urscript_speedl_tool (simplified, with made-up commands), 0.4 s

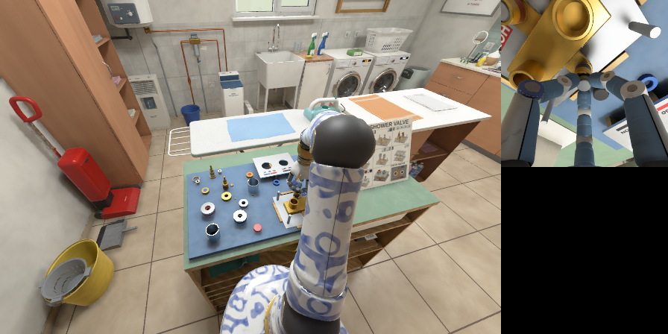R 202 609 518, 0 100 -1, -49 1 87, 14, tips 0 -16 146, 13 7 147, -13 7 147. Base. Camera 686, 0 68 73, 100 0 0

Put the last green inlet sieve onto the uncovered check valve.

speedl(in_tool([0.000, -0.004, 0.011, 0.00, 0.00, 0.00]), a=5)
rq_move(255)
set_thumb([0.000, 0.000, 0.000])
set_index([0.000, 0.000, 0.000])
set_middle([0.000, 0.000, 0.000])
set_base([0.000, 0.000, 0.000])
